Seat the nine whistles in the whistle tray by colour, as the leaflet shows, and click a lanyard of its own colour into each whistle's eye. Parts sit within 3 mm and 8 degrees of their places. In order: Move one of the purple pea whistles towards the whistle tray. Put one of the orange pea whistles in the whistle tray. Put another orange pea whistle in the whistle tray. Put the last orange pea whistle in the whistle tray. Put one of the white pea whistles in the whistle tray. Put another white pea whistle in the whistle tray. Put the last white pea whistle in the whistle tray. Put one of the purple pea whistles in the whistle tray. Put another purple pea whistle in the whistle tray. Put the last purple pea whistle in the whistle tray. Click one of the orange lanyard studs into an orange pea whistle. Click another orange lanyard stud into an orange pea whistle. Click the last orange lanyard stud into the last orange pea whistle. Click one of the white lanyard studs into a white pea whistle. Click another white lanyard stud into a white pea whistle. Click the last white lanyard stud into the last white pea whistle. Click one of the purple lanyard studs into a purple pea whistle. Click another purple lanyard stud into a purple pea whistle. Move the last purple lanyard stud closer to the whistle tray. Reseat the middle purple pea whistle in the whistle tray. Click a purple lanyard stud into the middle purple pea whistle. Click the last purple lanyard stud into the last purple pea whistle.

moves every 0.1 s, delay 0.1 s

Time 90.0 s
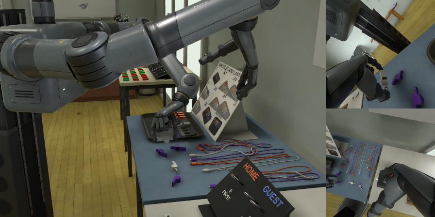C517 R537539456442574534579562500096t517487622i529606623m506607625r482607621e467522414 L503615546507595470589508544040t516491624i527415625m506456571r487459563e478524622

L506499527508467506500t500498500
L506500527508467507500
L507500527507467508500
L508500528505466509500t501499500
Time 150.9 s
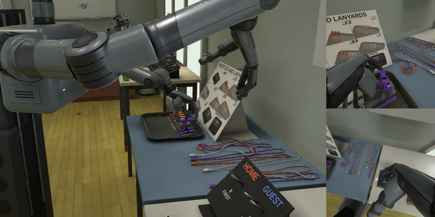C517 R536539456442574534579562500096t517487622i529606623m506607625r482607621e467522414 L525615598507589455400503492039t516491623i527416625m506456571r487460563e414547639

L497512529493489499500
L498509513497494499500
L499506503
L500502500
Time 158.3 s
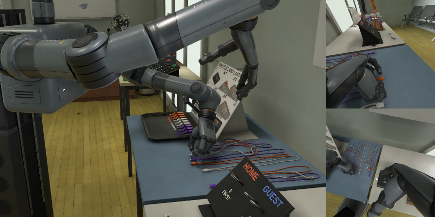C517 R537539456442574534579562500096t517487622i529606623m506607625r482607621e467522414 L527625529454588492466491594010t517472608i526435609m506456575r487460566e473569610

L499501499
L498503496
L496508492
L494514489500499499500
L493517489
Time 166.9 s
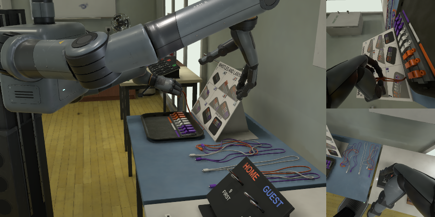C517 R536539456442574534579562500096t517487622i529606623m506607625r482607621e467522414 L520606658573555540440524577000t517467608i525445610m506456567r487458559e400586608

L485536496502498496500
L493523498
L498512499
L499505500
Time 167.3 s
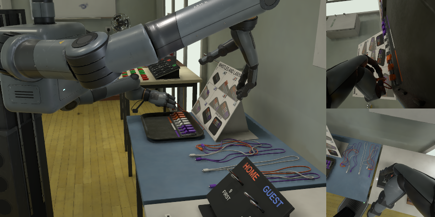C517 R537539456442574534579562500096t517487622i529606623m506607625r482607621e467522414 L512621656575549545439525575000t517467608i525445610m506456568r487459560e397591597

hold
hold
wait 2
L500501499
L499502498499499500500
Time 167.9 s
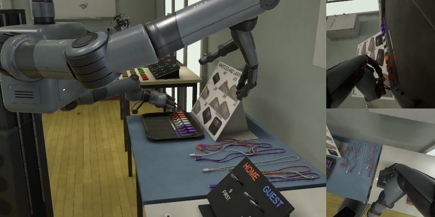C517 R536539456442574534579562500096t517487622i529606623m506607625r482607621e467522414 L512623656575549544439525575000t517467608i525445610m506456568r487459560e397591596

L497504498
L496506498499499500500
L497506498
L499505499
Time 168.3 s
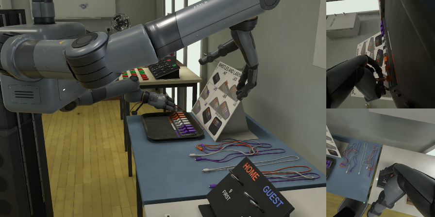C517 R536539456442574534579562500096t517487622i529606623m506607625r482607621e467522414 L511624655574550545438525574000t517467608i525445610m506456568r487459560e397592595

L500505500
L500504500
L500503500
L500503500
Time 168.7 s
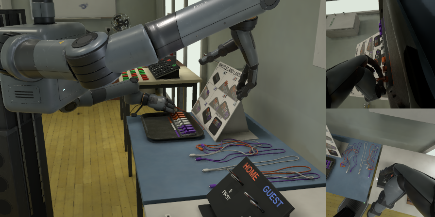C517 R537539456442574534579562500096t517487622i529606623m506607625r482607621e467522414 L511627655574550545438526574000t517467608i525445610m506456568r487459560e397592594

L500504500
L500503500
L499502500
L499502500
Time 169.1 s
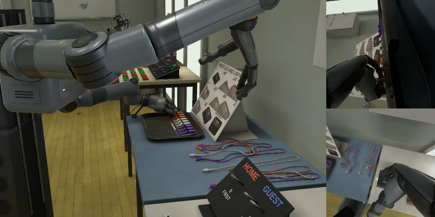C517 R536539456442574534579562500096t517487622i529606623m506607625r482607621e467522414 L511628655574550545438526574000t517467608i525445609m506456568r487459560e398592594

hold
L500501500t501496498
L500499500500500501500r500500499
L500497500500500502500t501495498i499505497m500499499r500499499
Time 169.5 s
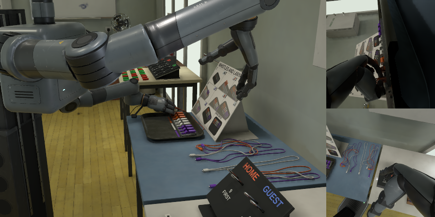C517 R536539456442574534579562500096t517487622i529606623m506607625r482607621e467522414 L511628655574550545438526574000t517467608i525445609m506456568r487459560e398592594

L500497500t501496498i500504497m500499498r500499498
L500498500t501497499i500503498m500500499r500499500
Lm500500501r500500501
hold
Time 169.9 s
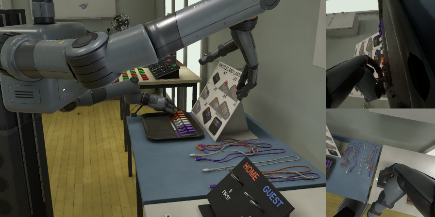C517 R537539456442574534579562500096t517487622i529606623m506607625r482607621e467522414 L511627655573551545438525574000t517467608i525445609m506455566r487458559e397592595

Lm500500502r500501501
hold
hold
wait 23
L500501500t501498499i500502499
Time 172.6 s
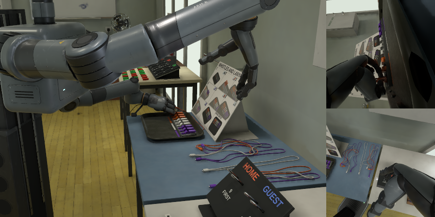C517 R537539456442574534579562500096t517487622i529606623m506607625r482607621e467522414 L511627655573551545438525574000t517467608i525445609m506456569r487459561e397592595

L500502500t500499500i500501500
L500502500t500501500i500499500
Lt500502500i500498500
Lt500503500i500497500
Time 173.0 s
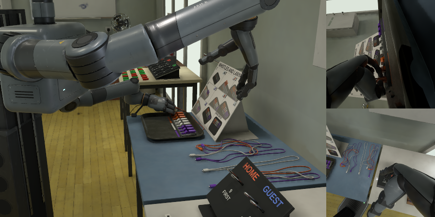C517 R537539456442574534579562500096t517487622i529606623m506607625r482607621e467522414 L511628655573551545438525574001t517468608i525444610m506456569r487459561e397592595

L499499500t500503500i500497500
L497496498t500505500i501493500m500500502r500500502
L495491495t500502500m500500504r500501504e490495500
L494482491499500502500m500500505r500501505e485492503
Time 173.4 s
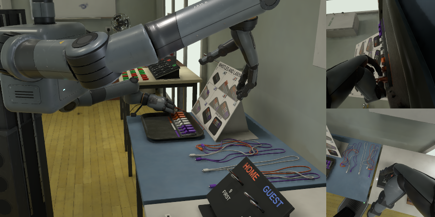C517 R537539456442574534579562500096t517487622i529606623m506607625r482607621e467522414 L510626655573551545438525574008t517472608i525439610m506456569r487459561e397592595

L496475485497500506500e483490505
L507477468495502510500m500500503r500500502e487490507
L518483451494504514500r500500501e497494509
L523485442493505519500r500500501e509498514
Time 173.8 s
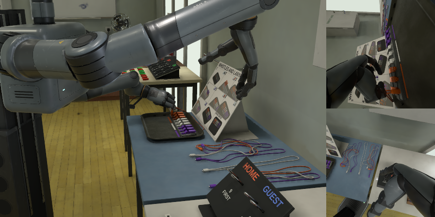C517 R536539456442574534579562500096t517487622i529606623m506607625r482607621e467522414 L511618644568561540437521574009t517472608i525436610m506456574r487460566e390588596

L522484440493506523500e521501519
L520482441494507525500e534500526
L519481442494508527500e546498532
L518481442495507529500e558495533
